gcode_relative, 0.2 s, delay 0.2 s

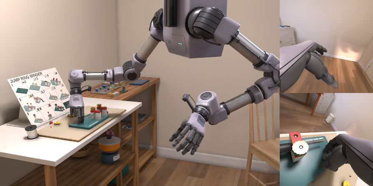R 465 -398 40, 1 -2 -100, 7 100 -1, 31, tips 15 23 124, 23 70 125, 5 70 126, -11 40 66, -27 37 59. L 243 363 164, 72 -6 -69, -24 -95 -17, 96, tips 15 12 123, 26 -105 124, 5 -106 125, -16 -106 122, -40 -102 103. Base. Camera 700 1389 619, -30 -92 -24, -95 31 -2

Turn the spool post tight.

T1 G91 G1 X-0.2 Y-0.4 Z-0.3 A-0.3 B0.2 C0.5 S31.8
